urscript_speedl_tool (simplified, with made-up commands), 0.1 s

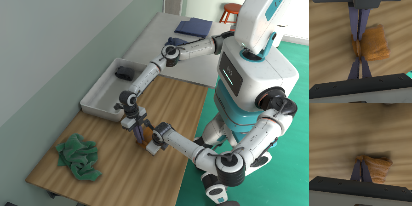R -41 985 730, 21 97 -14, 59 -1 80, 6. L 31 989 673, -9 95 31, 61 -20 77, 10. Base. Camera 1788, 2 70 71, 100 -3 0

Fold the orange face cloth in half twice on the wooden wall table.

right: speedl(in_tool([0.000, 0.000, 0.000, 0.00, 0.00, 0.00]), a=5)
right: rq_move(255)
left: speedl(in_tool([0.000, 0.000, 0.000, 0.00, 0.00, 0.00]), a=5)
left: rq_move(244)
set_base([0.000, 0.000, 0.00])
